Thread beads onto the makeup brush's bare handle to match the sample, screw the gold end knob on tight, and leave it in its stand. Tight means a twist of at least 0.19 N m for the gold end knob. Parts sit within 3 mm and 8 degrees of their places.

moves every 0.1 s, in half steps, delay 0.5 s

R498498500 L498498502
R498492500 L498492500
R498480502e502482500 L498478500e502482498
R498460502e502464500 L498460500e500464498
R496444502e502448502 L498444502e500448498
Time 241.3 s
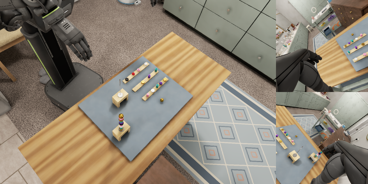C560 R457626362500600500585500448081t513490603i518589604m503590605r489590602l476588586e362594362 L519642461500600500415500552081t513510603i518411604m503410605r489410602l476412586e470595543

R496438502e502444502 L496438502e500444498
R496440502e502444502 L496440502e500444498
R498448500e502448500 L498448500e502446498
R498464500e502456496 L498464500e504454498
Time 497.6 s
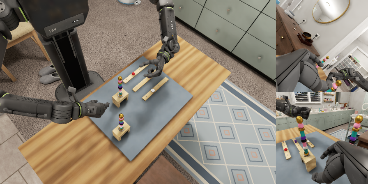C560 R473689341513576564598499481025t513513605i513565605m505537562r492534555l482533550e371648329 L519663369406500466466500594026t513487604i513435605m505464562r492466555l482467550e534636472

done
